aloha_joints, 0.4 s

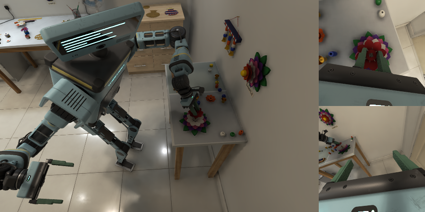R joints -19 21 95 132 -59 81 -33, 202 -501 259, 89 31 -34, 29 -95 -9, 110. L joints 121 26 -105 104 -120 66 77, 576 68 102, 50 -9 -86, -18 -98 0, 29. Torso joints 407. Base. Camera 606 -534 881, -24 58 -78, 94 33 -5
[2.113, 0.452, -1.838, 1.810, -2.098, 1.156, 1.349, 0.27, -0.340, 0.370, 1.665, 2.304, -1.028, 1.405, -0.578, 1.00, 0.407, 0.000, 0.000, 0.000]

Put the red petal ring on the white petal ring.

[2.121, 0.419, -1.852, 1.769, -2.093, 1.134, 1.347, 0.25, -0.340, 0.371, 1.669, 2.304, -1.025, 1.405, -0.576, 1.00, 0.405, 0.000, 0.000, 0.000]
